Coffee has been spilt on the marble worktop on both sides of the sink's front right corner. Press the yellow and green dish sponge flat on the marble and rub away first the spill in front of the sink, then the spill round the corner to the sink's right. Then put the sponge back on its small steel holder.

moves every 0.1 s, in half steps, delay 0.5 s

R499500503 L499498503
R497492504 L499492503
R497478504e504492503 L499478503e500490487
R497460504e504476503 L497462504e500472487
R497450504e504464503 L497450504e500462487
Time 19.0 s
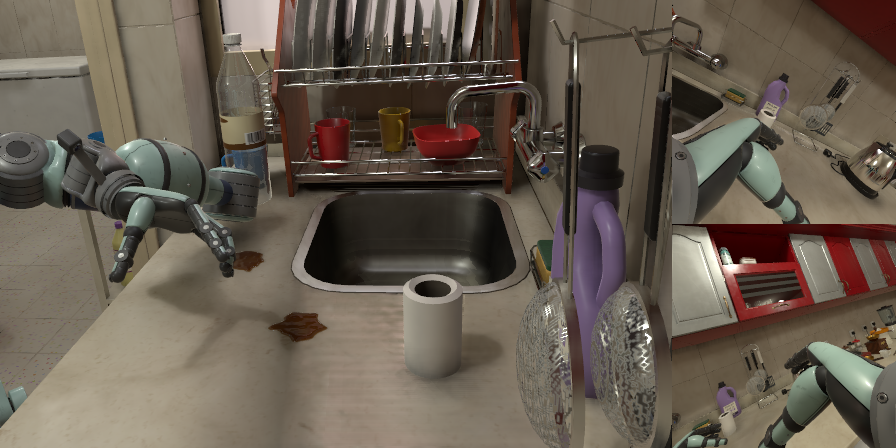C523 R359536374586540532548458423096t515488623i521606624m504606625r487607622e271594345 L448577408517545412402503482096t515512623i521394624m504394625r487393622e445592514

R497452504e504466503 L497452504e500464487
R499458503e502472504 L498458501e498466487
R499472503e499486507 L499472503e498476492
L499490503e499494494
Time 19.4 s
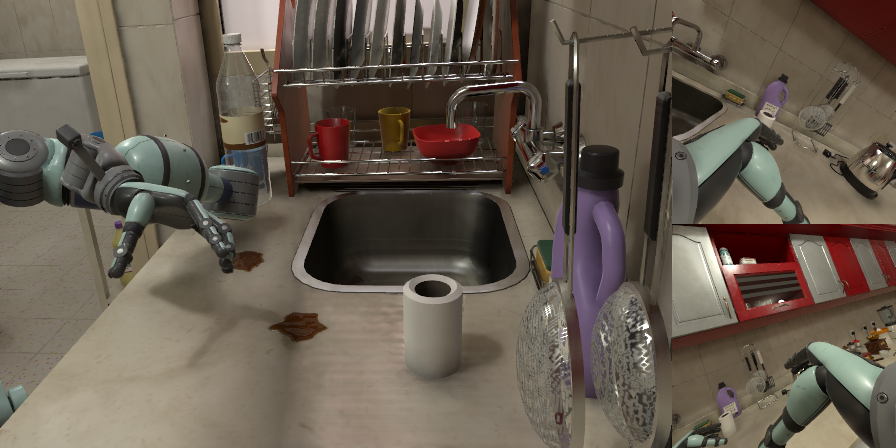C523 R359532374586540532548458423096t515488623i521606624m504606625r487607622e271590345 L448573408517545412402502482096t515512623i521394624m504394625r487393622e446589514

hold
hold
hold
hold
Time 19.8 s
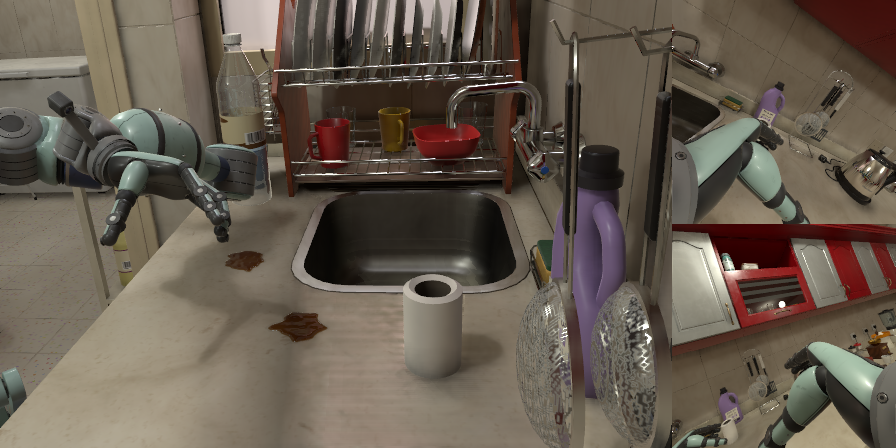C523 R359524374586540532548458423096t515488623i521606624m504606625r487607622e271582345 L448564408517545412402503482096t515512623i521394624m504394625r487393622e445580514

L508500507500496500500
L524504513503490501500
L549510523504480503500
L571516532505474502500
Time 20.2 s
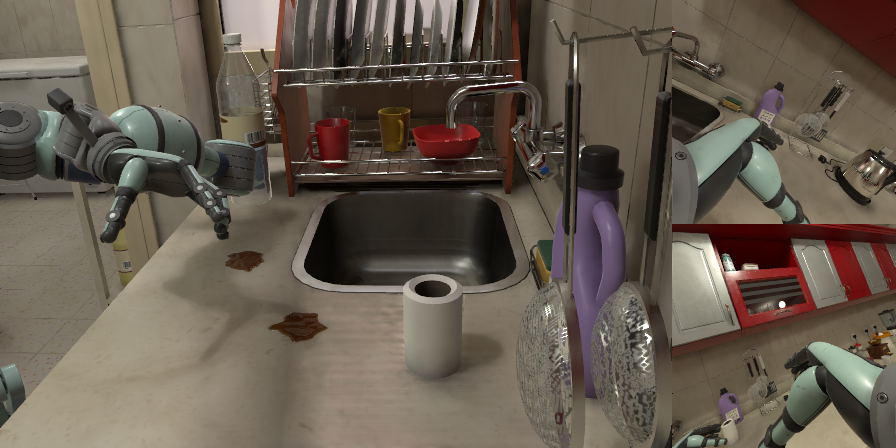C523 R359524374586540532548458423096t515488623i521606624m504606625r487607622e271582345 L448564408517545412402503482096t515512623i521394624m504394625r487393622e445580514

L588520537507468501500
L596520542508466503500e500502500
L599520542508464503500e502500495
L600520544508466503500e502502490
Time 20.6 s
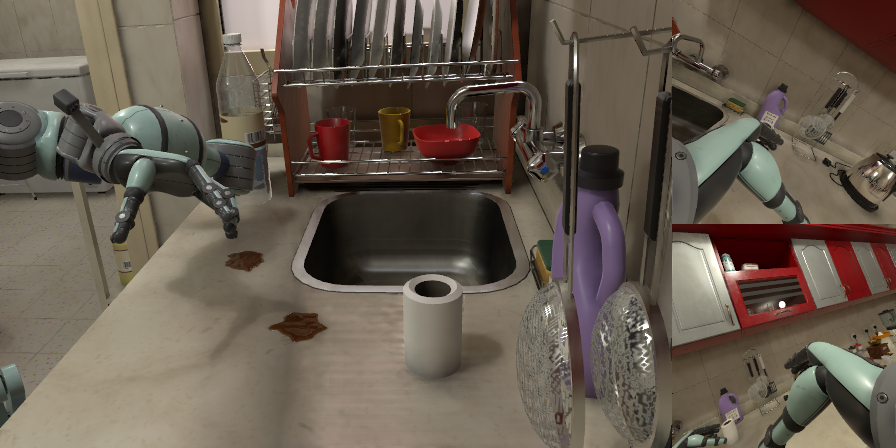C523 R359524374586540532548458423096t515488623i521606624m504606625r487607622e271582345 L454566410523546414403502475096t515512623i521394624m504394625r487393622e445580515

L600520544506468504500e502506486
L600522544506470504500e502508481
L600518544508472503500e504506480
L601518546508474503500
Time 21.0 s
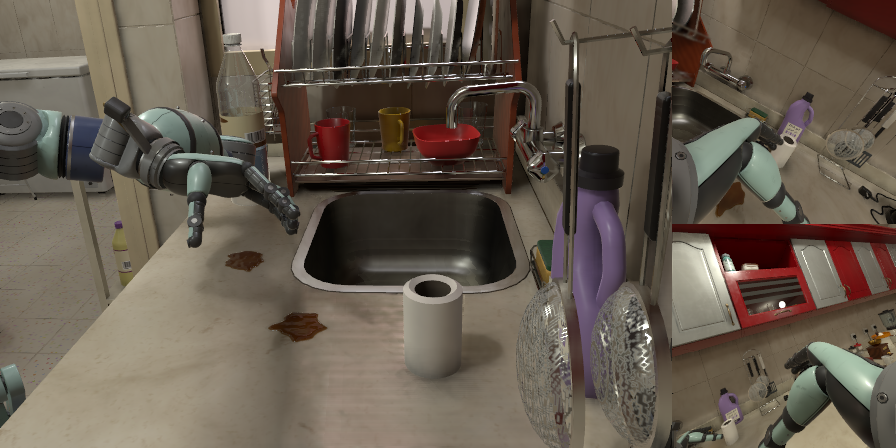C523 R359524374586540532548458423096t515488623i521606624m504606625r487607622e271582345 L474571418541552425412503454096t515512623i521394624m504394625r487393622e445578519

L600516549508476503500
L598516550508480503500
L599514551507484501500
L600512553507486501500
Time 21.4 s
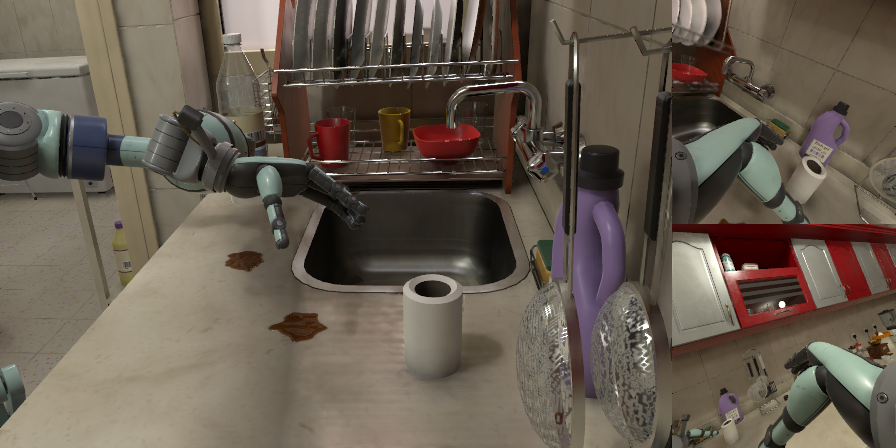C523 R359524374586540532548458423096t515488623i521606624m504606625r487607622e271582345 L496576427554557438423504436096t515512623i521394624m504394625r487393622e445577520

L600512553506490504500e506502468
L597512552506492504500e508498462
L592510550505492502500e509500455
L580510545505494502500e510502448
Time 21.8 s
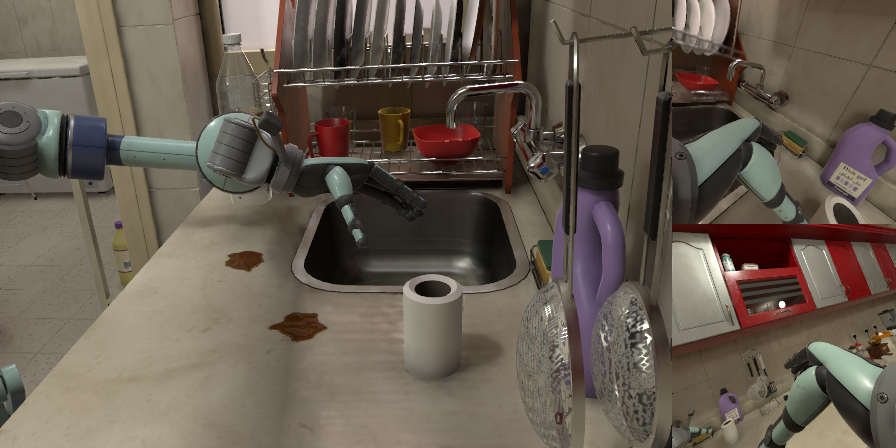C523 R359524374586540532548458423096t515488623i521606624m504606625r487607622e271582345 L521580439562562452434507425096t515512623i521394624m504394625r487393622e445577520

L557506534504496500500
L533502522502496499500
L514500511502498499500
hold
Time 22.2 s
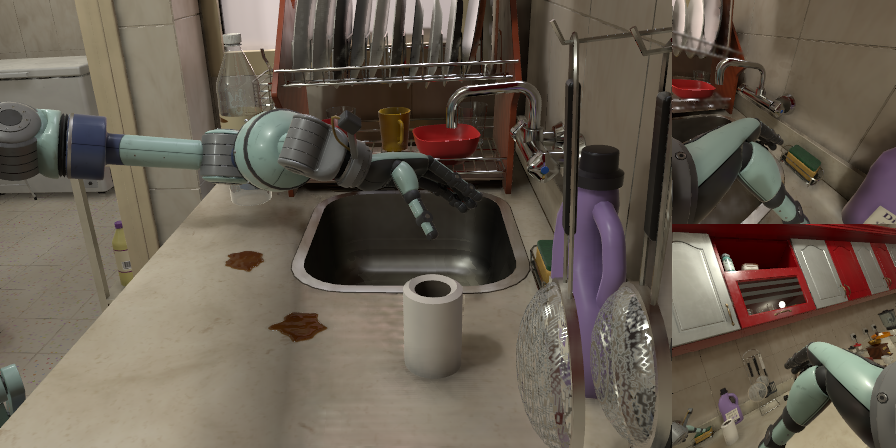C523 R359524374586540532548458423096t515488623i521606624m504606625r487607622e271582345 L539583449563565458439509422096t515512623i521394624m504394625r487393622e446576517

hold
hold
hold
hold
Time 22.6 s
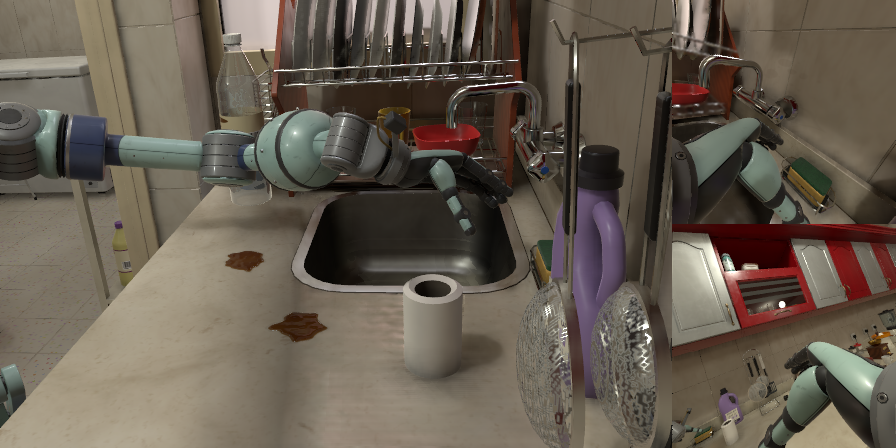C523 R359524374586540532548458423096t515488623i521606624m504606625r487607622e271582345 L548584454563567461440510420096t515512623i521394624m504394625r487393622e447576514

hold
L496498504
hold
L496498506
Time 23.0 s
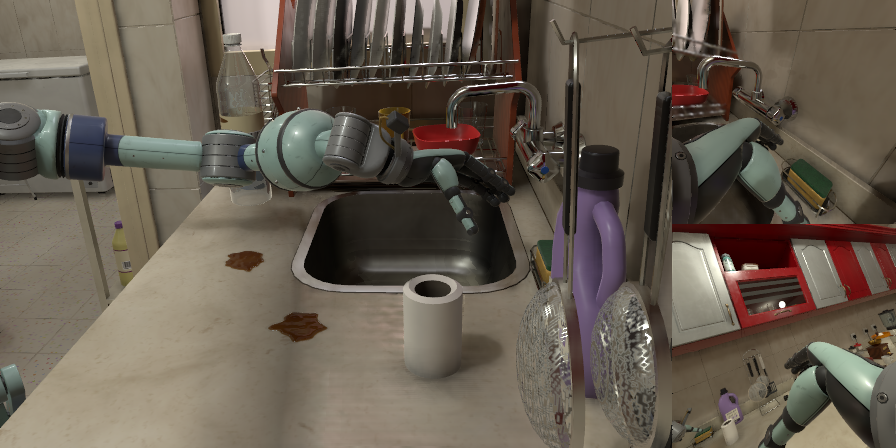C523 R359524374586540532548458423096t515488623i521606624m504606625r487607622e271582345 L548584454564567461440511420096t515512623i521394624m504394625r487393622e447575514

hold
hold
L504502503498498496500t500499500i500501500m500501500r500501500
L513508500496498491500t500497501r500503500
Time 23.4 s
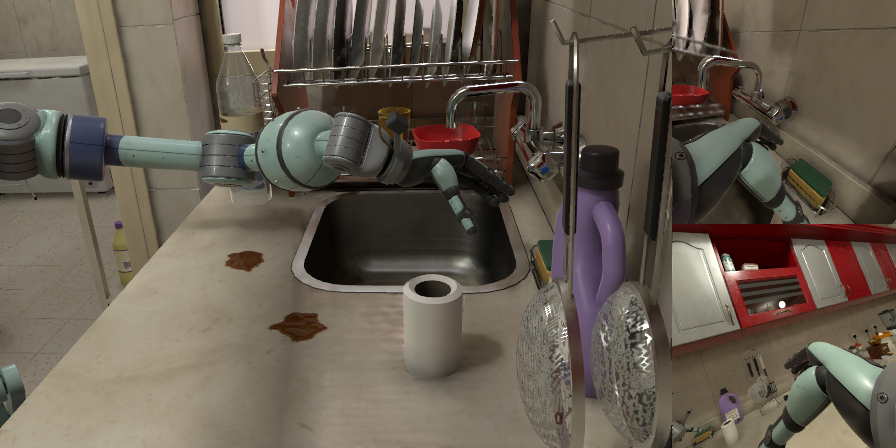C523 R359524374586540532548458423096t515488623i521606624m504606625r487607622e271582345 L548584454564567461440511420096t515512623i521394624m504394625r487393622e447575514

L527520496494496483500t500491503i500505502m500503501
L537528493490492476500t500499500i500501500m500502500
L542534490488492472500
L547534490489492470500t500504499
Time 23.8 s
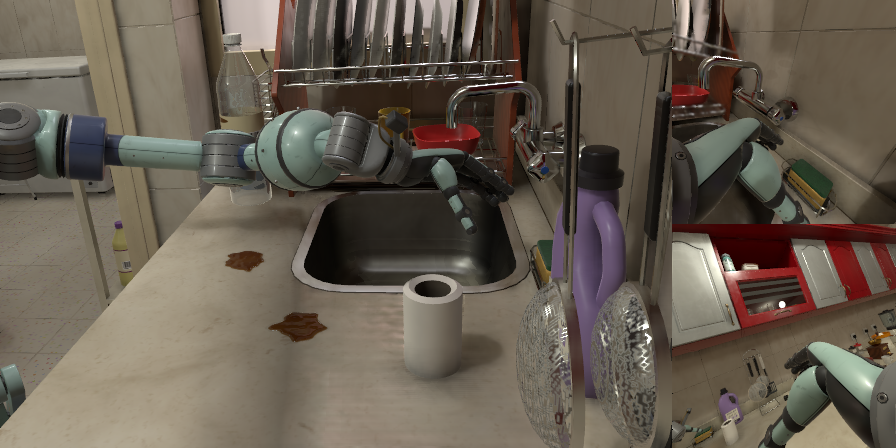C523 R359524374586540532548458423096t515488623i521606624m504606625r487607622e271582345 L549584454564566461441511420096t515512623i521395624m504394625r487393622e446576514

L545534491489490470500i500499500
L540534491488492472500
L532534493491494478500
L523532497496496487500
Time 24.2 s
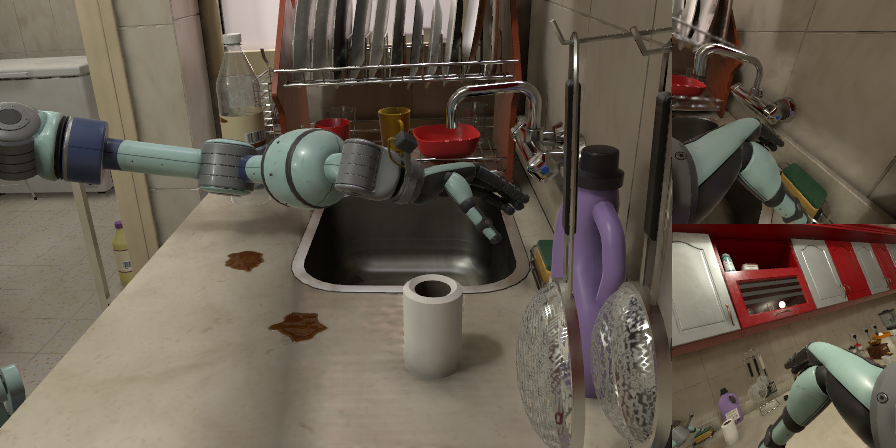C523 R359524374586540532548458423096t515488623i521606624m504606625r487607622e271582345 L557589452575553461446515417096t515508624i521398625m504397625r487396622e446580508

L513524498
L504516503499498498500
L496506504
hold
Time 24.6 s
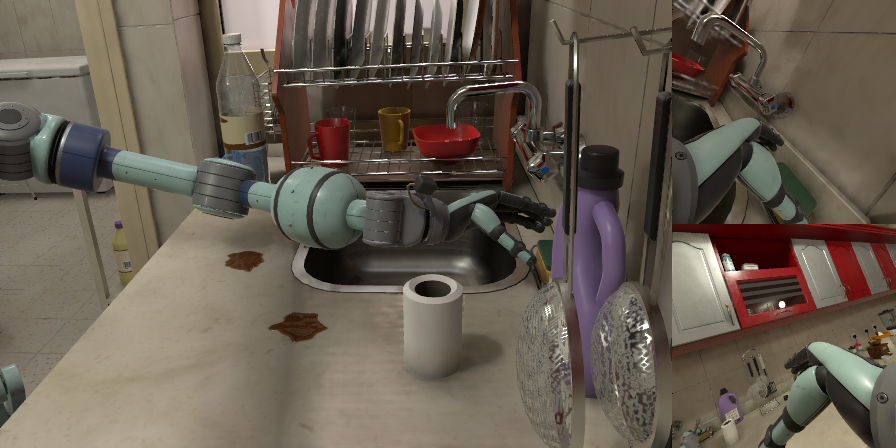C523 R359524374586540532548458423096t515488623i521606624m504606625r487607622e271582345 L567596449585535462454518413096t515510624i521396625m504396625r487396622e446584495

hold
Lt500497501i500504501m500502500r500502500
L487498506t500493501i500507501m500505500r500505500
Lt500490500i500510500m500508500r500508500
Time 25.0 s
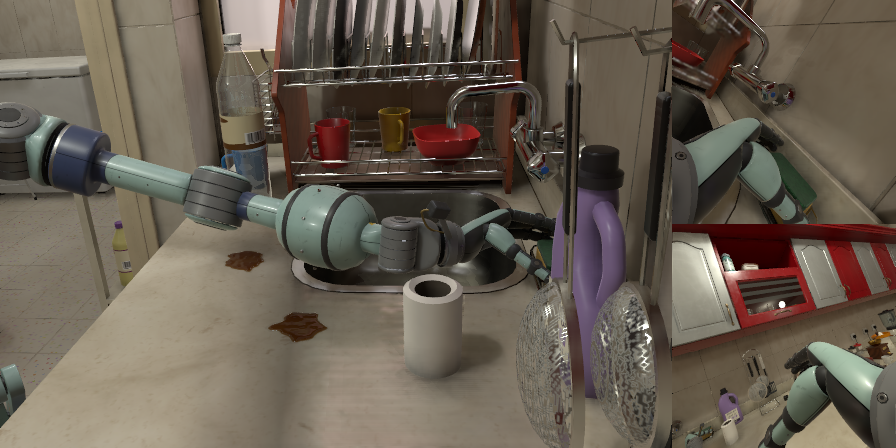C523 R359524374586540532548458423096t515488623i521606624m504606625r487607622e271582345 L570600448587533462455519413096t515510624i521397625m504396625r488396622e445583487

Lt500489500i500510500m500510500r500510500
Lt500498500i500499500m500501500r499506500
Lt500495501i500502500m500504500r499506500
Lt500494501i500502500m500504500r500505500
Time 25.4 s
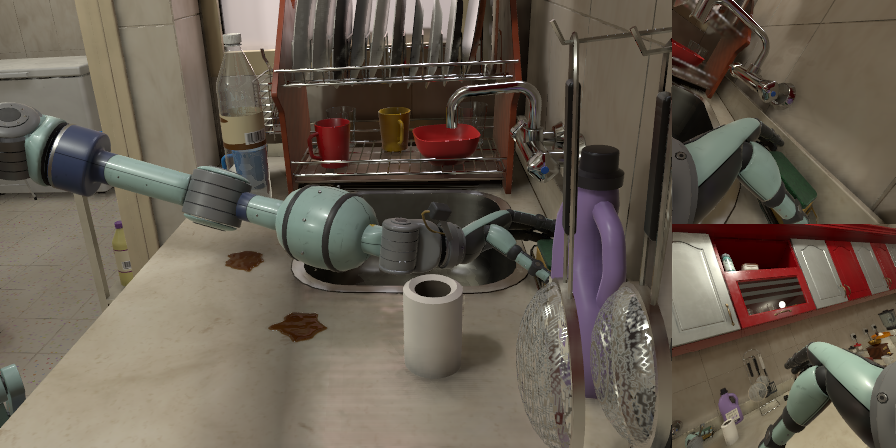C523 R359524374586540532548458423096t515488623i521606624m504606625r487607622e271582345 L570600448587533463455519413093t515507625i521400626m504398625r488398622e445583487

Lr500505500
hold
hold
hold
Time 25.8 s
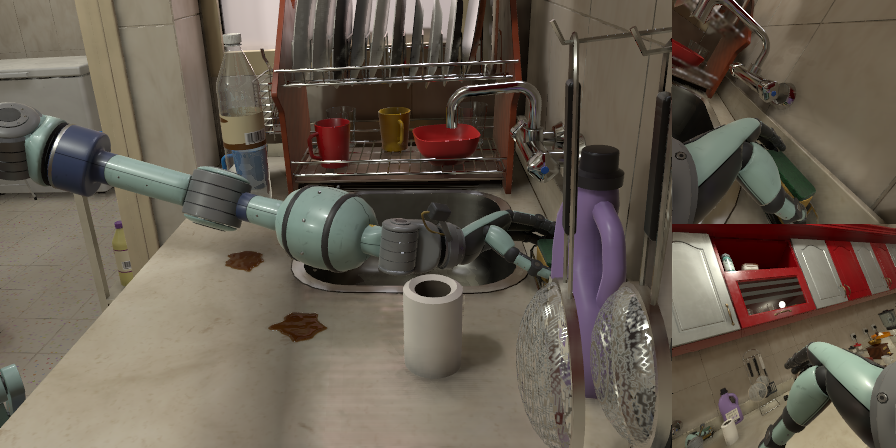C523 R359524374586540532548458423096t515488623i521606624m504606625r487607622e271582345 L570600448587533463455519413082t516501625i521406626m504403625r487407621e445584487

R497492504e502506504 L489490505e498482465
R497480504e502494504 L489478505e498470465
R497466504e502480504 L490462507e496458464
R497454504e504470503 L488454508e497454466
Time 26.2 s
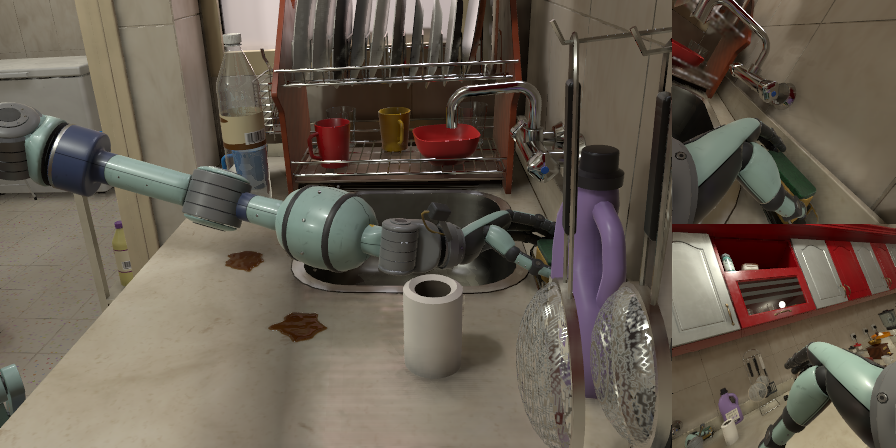C523 R359524374586540532548458423096t515488623i521606624m504606625r487607622e271582345 L570600448587533463455519413075t516498625i521410626m504406625r487410621e445584487

R497444504e507460501 L488446508e497450470
R497450504e507466501 L488450508e497452468
R499458503e504474504 L490458507e496454464
R499460503e504476504 L489460505e495456462
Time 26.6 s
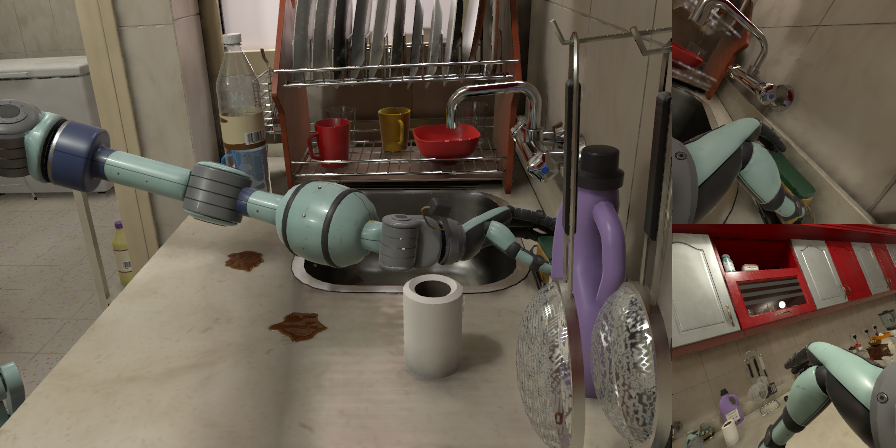C523 R359520374586540532548458423096t515488623i521606624m504606625r487607622e271578345 L571596448587533463455519413075t516498625i521410626m504406625r487410621e445580487

R497460504e503476505 L489458505e495454462
R497458504e502472504 L487456506e495452462
R497454504e502470504 L487454506e497448462
R497454504e504470503 L487454506e497448462
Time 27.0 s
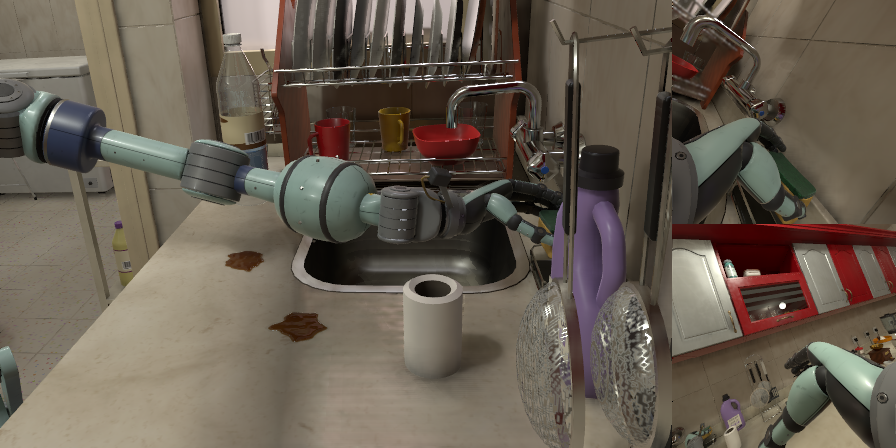C523 R359510374586540532548458423096t515488623i521606624m504606625r487607622e271568344 L570587449587533463455519413075t516498625i521410626m504406625r487410621e446571488

R497456504e504472503 L490454507e497448462
R497460504e502474504 L490460507e496452460
R497460504e502476504 L490460507e496454460
R497462504e504478504 L487462506e496456460
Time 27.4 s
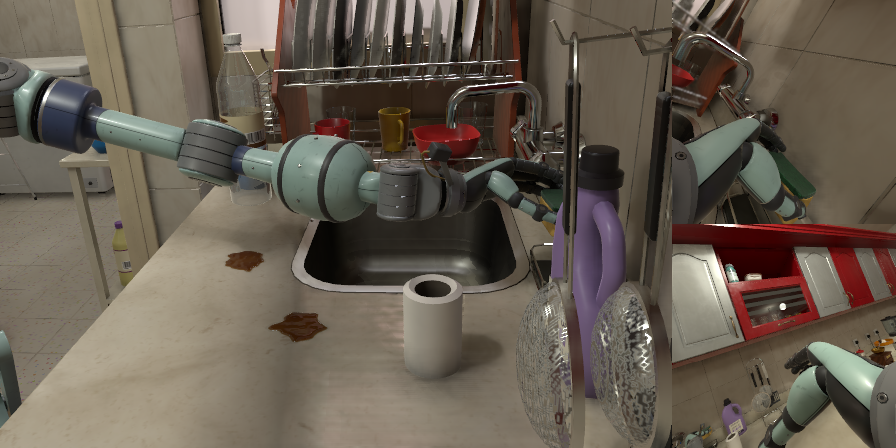C523 R359502374586540532548458423096t515488623i521606624m504606625r487607622e271560344 L570578448587533462455519413075t516498625i521410626m504406625r487410621e445563489

R497460504e504476504 L487458506e496454460
R498458505e504474504 L488458508e496452460
R498462505e501476506 L488462508e494450456
R497472504e497486508 L487472506e494454452
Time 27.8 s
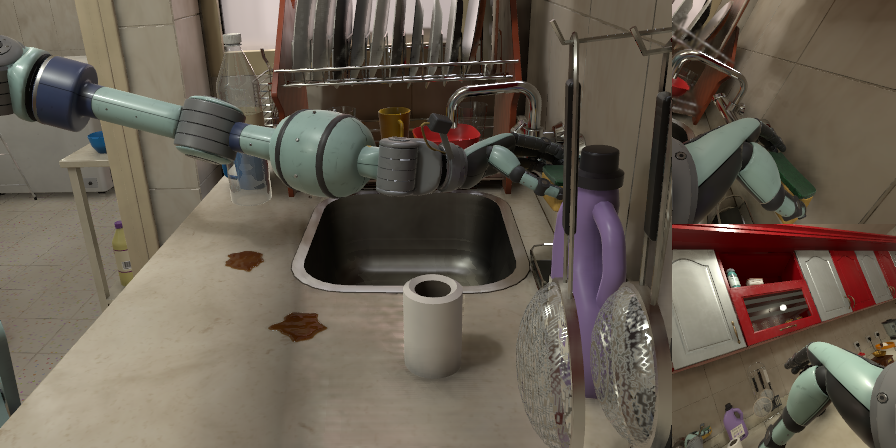C523 R359493374586540532548458423096t515488623i521606624m504606625r487607622e271551344 L570570448587533463455519413075t516498625i521410626m504406625r487410621e446554489

R496484502 L487484506e495468453
hold
hold
R500496504
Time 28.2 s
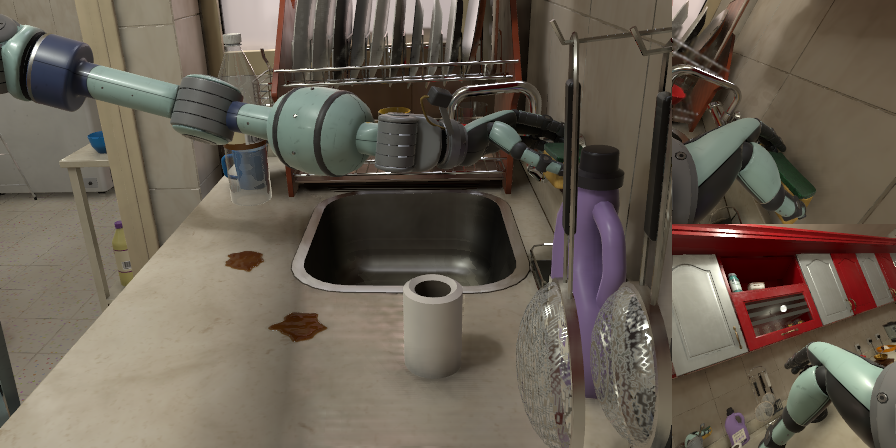C523 R359485374586540532548458423096t515488623i521606624m504606625r487607622e271543344 L570562448587533463455519413075t516498625i521410626m504406625r487410621e445546489

hold
hold
hold
L487494506e493498454
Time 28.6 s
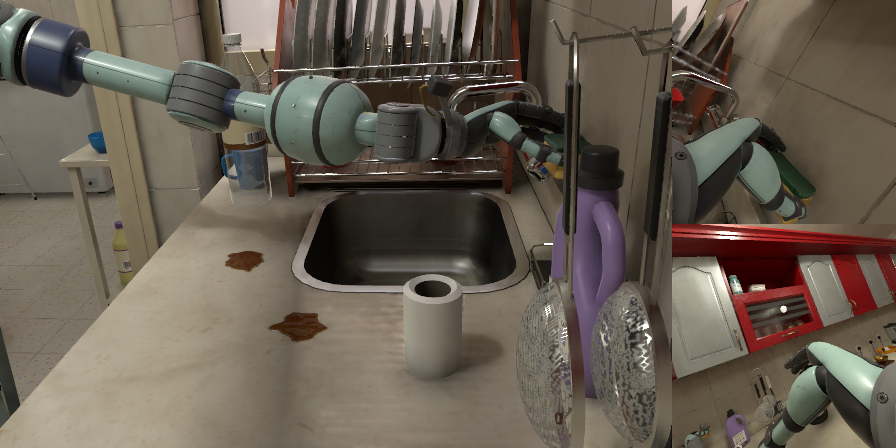C523 R358484374586540532548458423096t515488623i521606624m504606625r487607622e270542345 L570560448587533462455519413075t516498625i521410626m504406625r487410621e445543488

Le491504451
hold
L487498506499500498500e492498453
Le492498453
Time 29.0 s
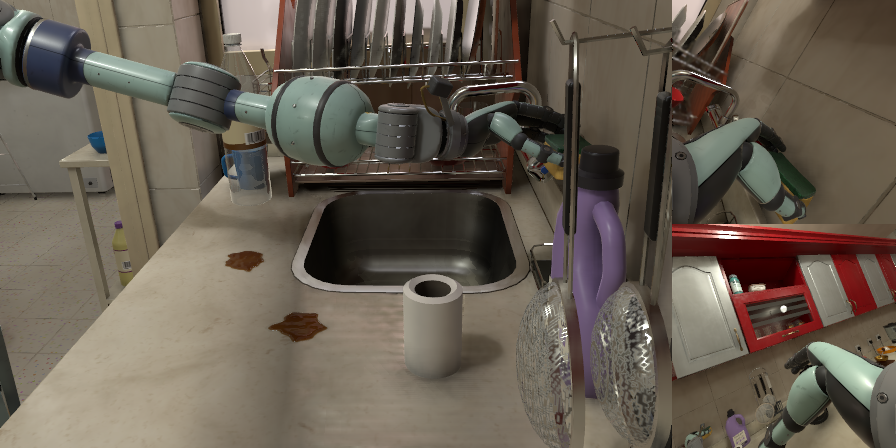C523 R359484374586540532548458423096t515488623i521606624m504606625r487607622e270542345 L570560448587533463455519413075t516498625i521410626m504406625r487410621e445543488

hold
Le494492456
hold
L485498505
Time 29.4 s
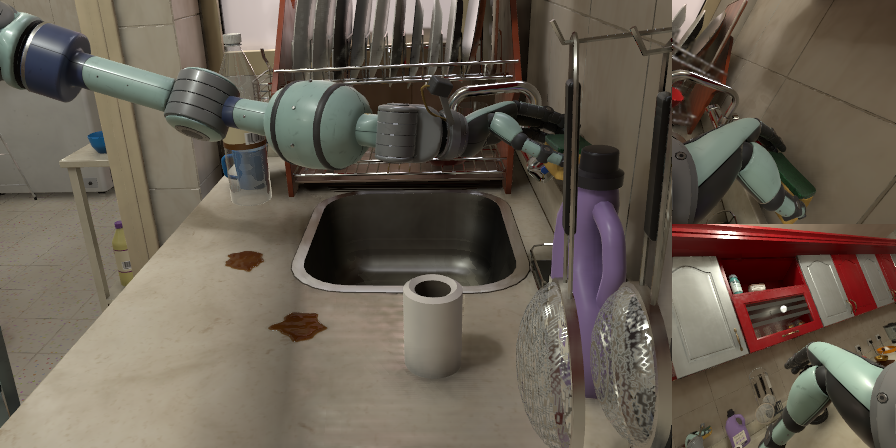C523 R359484374586540532548458423096t515488623i521606624m504606625r487607622e271542345 L571560448587532462455519413075t516498625i521410626m504406625r487410621e444546486

hold
hold
hold
L477498507498500501500
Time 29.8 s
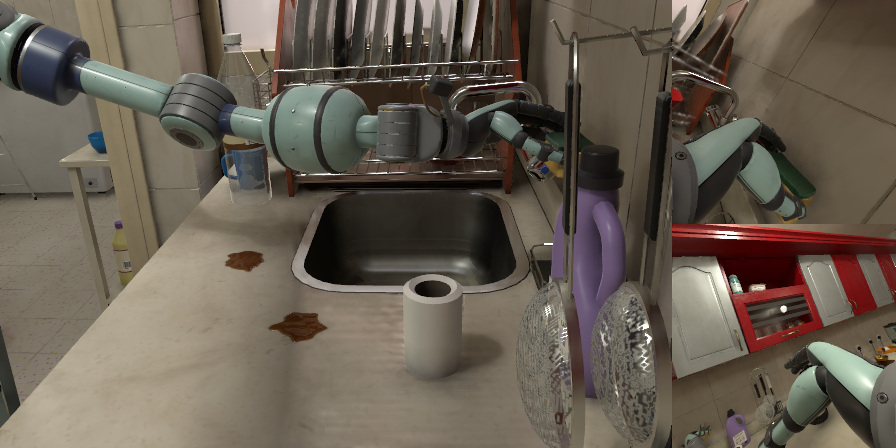C523 R359484374586540532548458423096t515488623i521606624m504606625r487607622e271542345 L571560448587532462455519413075t516498625i521410626m504406625r487411621e443548484

L465504506498502501500
L450512507496504500500
L441516507496504500500
L429520506496506500500
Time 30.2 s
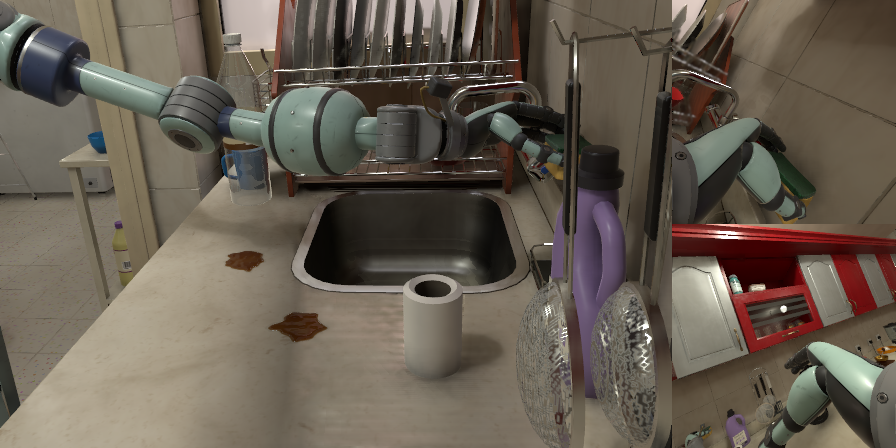C523 R359484374586540532548458423096t515488623i521606624m504606625r487607622e271542345 L570560448587532462455519413075t516498625i521410626m504406625r487410621e443549484

L414526502494508501500
L402532504492510502500
L393536504492510502500
L392536507494508501500
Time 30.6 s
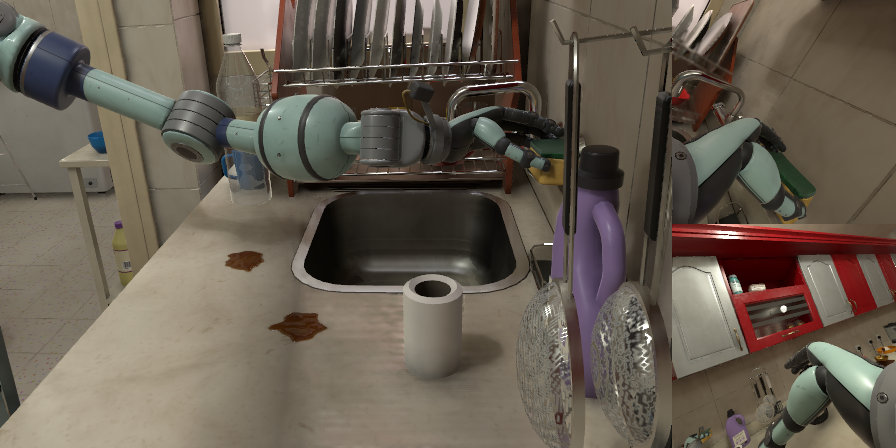C523 R359484374586540532548458423096t515488623i521606624m504606625r487607622e271542345 L562563448586532460453517413075t516498625i521410626m504406625r487410621e440558494

L392538507494508501500e462536541
L393538509495508503500e463532538
L394538510495506503500e461530535
L394538515495504503500e459532529
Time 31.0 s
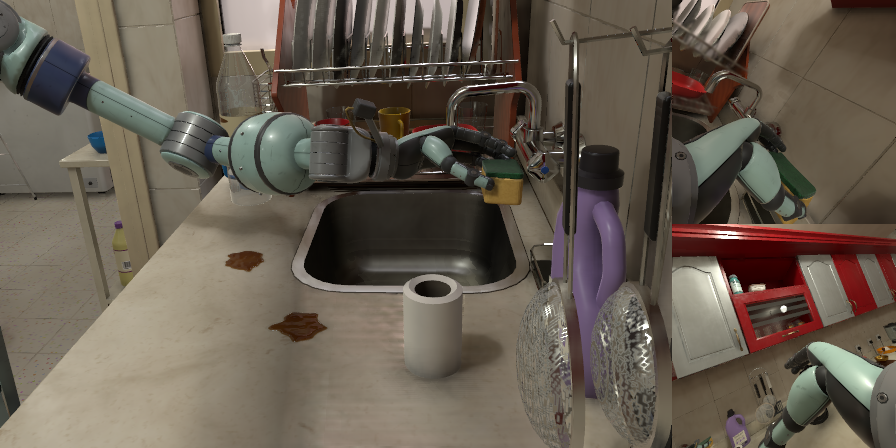C523 R359484374586540532548458423096t515488623i521606624m504606625r487607622e271542345 L543569448583531453447512416075t516498625i521410626m504406625r487410621e432569511

L393538517496502502500e451536522
L395538523499500503500e436550511
L395536527499498503500
L396536534502494504500
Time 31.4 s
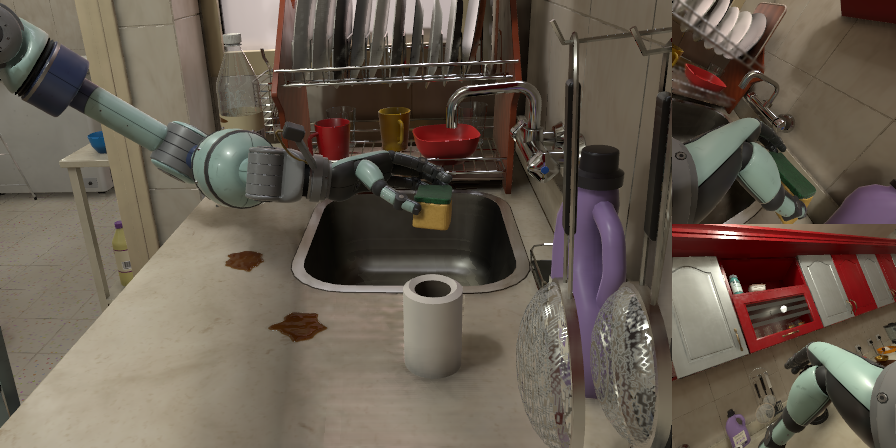C523 R359484374586540532548458423096t515488623i521606624m504606625r487607622e271542345 L520577449579531447443508418075t516498625i521410626m504406625r487410621e423575524

L399534543505490502500e448526517
L404534550508486503500e452520515
L410534558512482505500e454518511
L414532565516478505500e455518509
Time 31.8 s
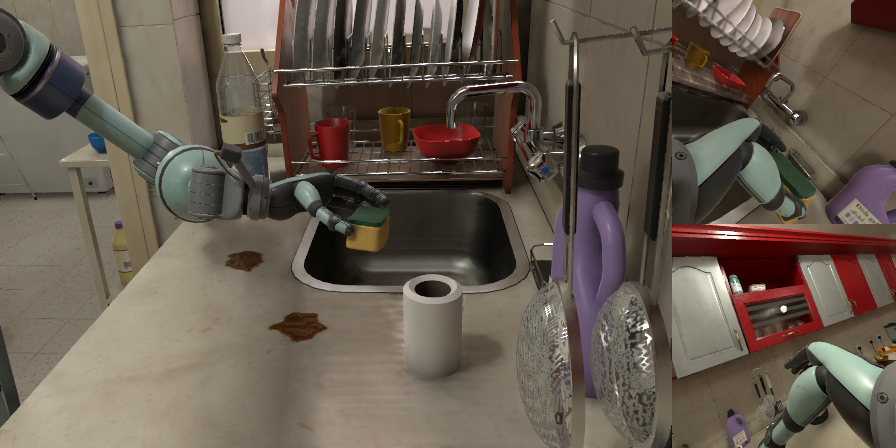C523 R359484374586540532548458423096t515488623i521606624m504606625r487607622e271542345 L498585453578532447442506419075t516498625i521410626m504406625r487411621e409583533

L416532569518476505500e445522502
L423534565515478504500e428532493
L443542551511482504500e436530487
L463546534508488503500e463522485
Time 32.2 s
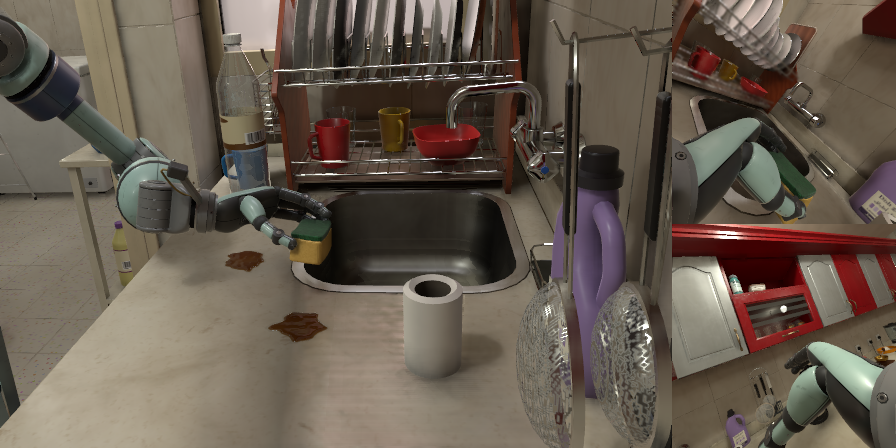C523 R359484374586540532548458423096t515488623i521606624m504606625r487607622e271542345 L478592463582537456450509414075t516498625i521410626m504406625r487411621e397586540

L482540518
L495530507
L499516503
L498508501
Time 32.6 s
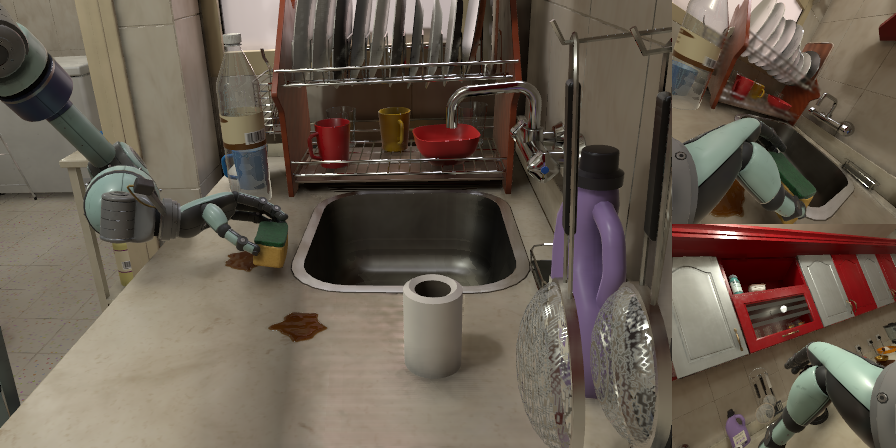C523 R359484374586540532548458423096t515488623i521606624m504606625r487607622e270542345 L463599476586543472462517409075t516498625i521410626m504406625r487411621e382589544

hold
hold
hold
L500502527500500500500
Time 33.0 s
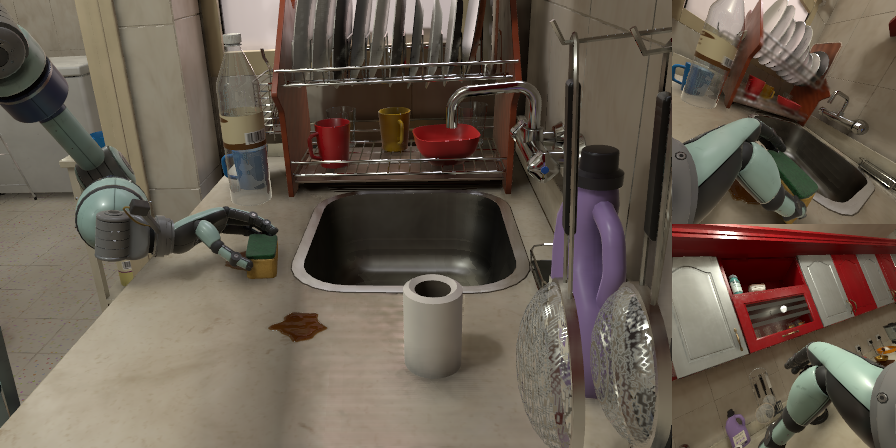C523 R359484374586540532548458423096t515488623i521606624m504606625r487607622e270542345 L461605478586544475464519409075t517498625i521410626m504406625r487411621e379590544

L497504553
L491506567e496474538
L487504560e496476533
L487502518e504502496
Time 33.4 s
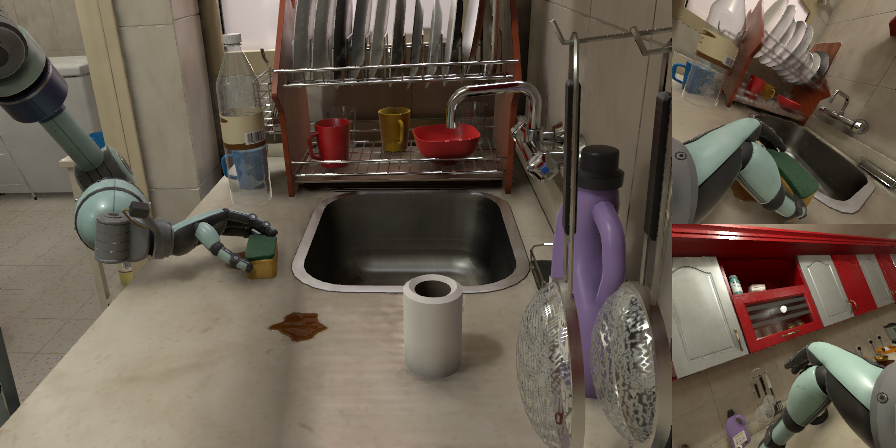C523 R359484374586540532548458423096t515488623i521606624m504606625r487607622e270542345 L461606478586544475464519409075t517498625i521410626m504406625r488411621e379590544

L486502471e512532456
L483502444e507552429
L484502445e487554424
L485502487e479530461
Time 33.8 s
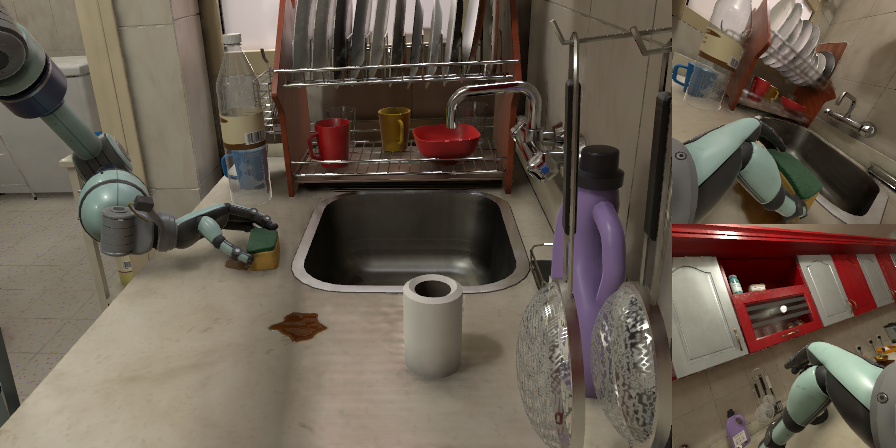C523 R359484374586540532548458423096t515488623i521606624m504606625r487607622e271542345 L460606489586544475464519409075t517498625i521410626m504406625r487412621e376584554

L484502535e484496508
L484502562e488478535
L485500561e491478531
L486502516e500504496
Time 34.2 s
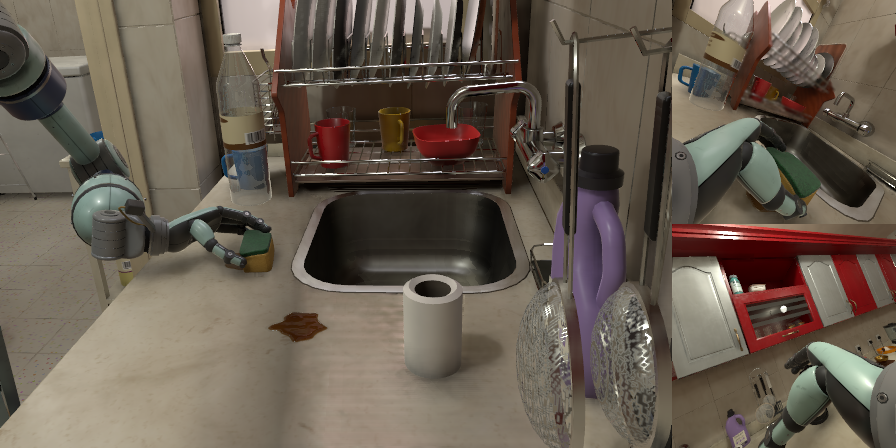C523 R359484374586540532548458423096t515488623i521606624m504606625r487607622e271542345 L457606481586544476465519408075t517497625i521409626m504405625r487411621e373590546

L485502470e512532456
L483502444e516546434
L482502446
L485500487
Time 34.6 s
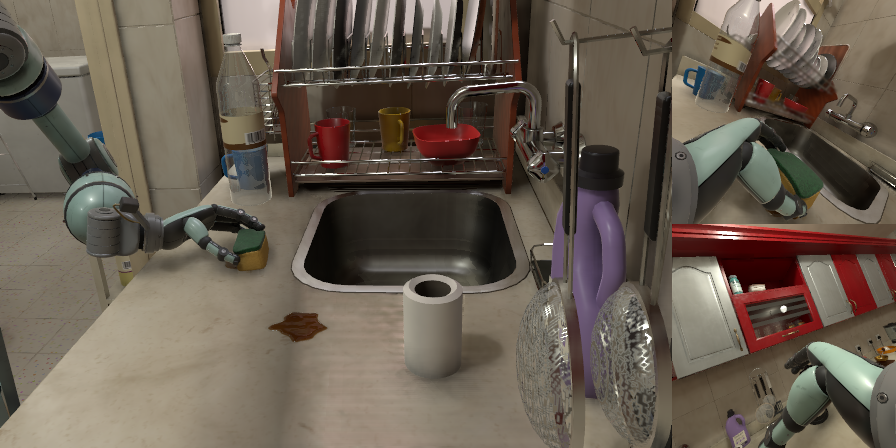C523 R359484375586540532548458423096t515488623i521606624m504606625r487607622e271542345 L454606489586544475464519409075t518497625i521409626m504406625r487412621e368585553

L486500534
L485502561e495474536
L485502559e496474533
L484502517e503502496
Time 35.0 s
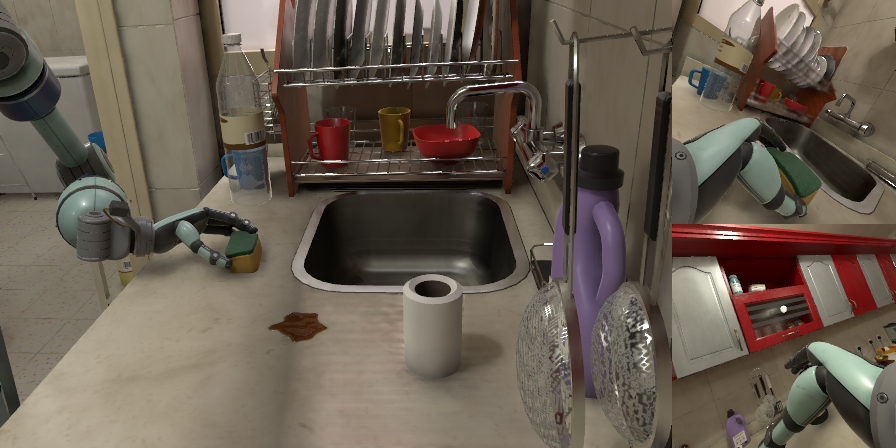C523 R359484374586540532548458423096t515488623i521606624m504606625r487607622e271542345 L451606481586544476465519408075t517497625i521409626m504405625r487411621e368590546

L483502470e509534455
L483502444e514550433
L484502445
L486500489
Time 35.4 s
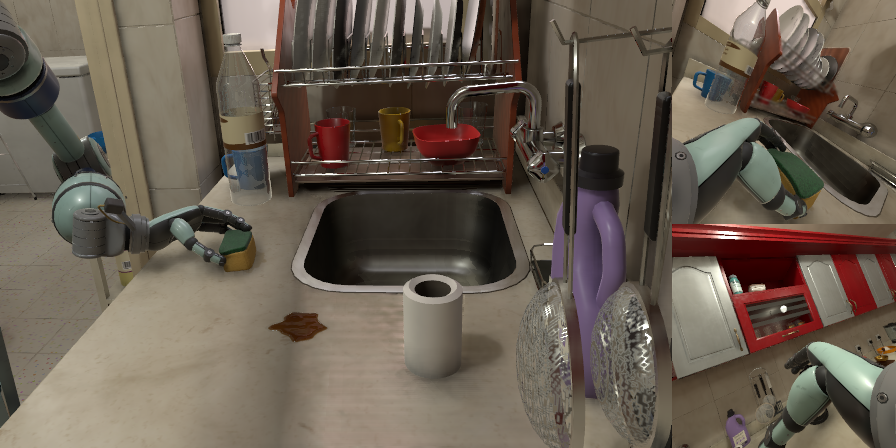C523 R359484374586540532548458423096t515488623i521606624m504606625r487607622e270542345 L448606489586544475464519409075t517497625i521409626m504406625r487412621e365585554

L488500535
L493502562
L495500563e504474536
L498486541e512484521
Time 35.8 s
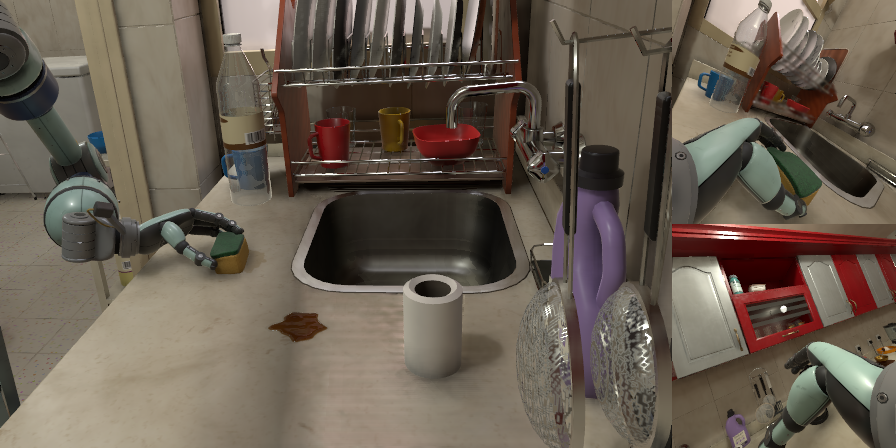C523 R359484374586540532548458423096t515488623i521606624m504606625r487607622e270542345 L445606481587544476465519408075t517497625i521409626m504405625r487411621e364590547

L502470513500500500500e519502497
L512464483500506500500e531518478
L523468460500510500500e546528466
L531478445500514500500e555534457
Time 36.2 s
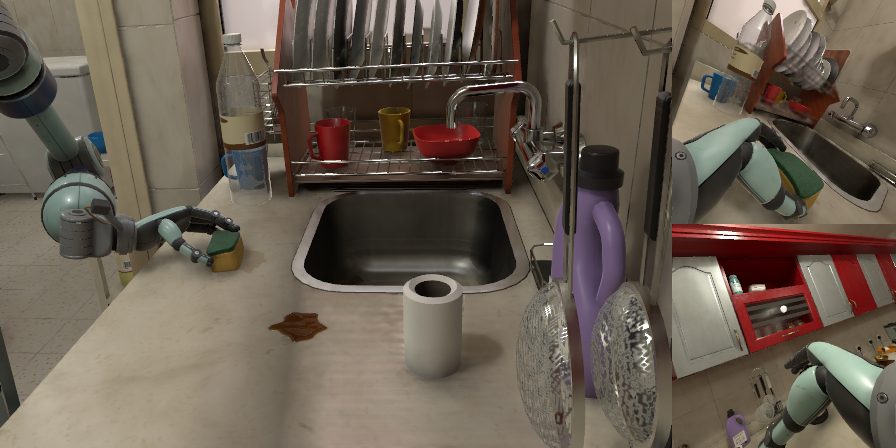C523 R358484374586540532548458423096t515488623i521606624m504606625r487607622e270542345 L444606490586544475464519409075t517497625i521409626m504406625r487412621e362584555

L536488438499518498500e559532453
L537494435499520498500e561530452
L537494435500520500500e560528450
L534494438500518500500e556524450
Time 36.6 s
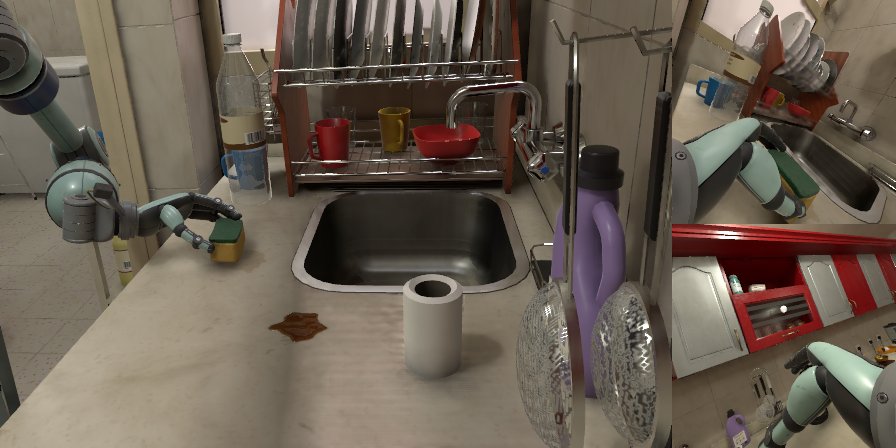C523 R359484374586540532548458423096t515488623i521606624m504606625r487607622e271542345 L446600487585544472461519410074t516497625i521410626m504406625r487411621e365583556

L531494445500516500500e552520452
L522496458500512500500
L512496474500508500500
L505498491
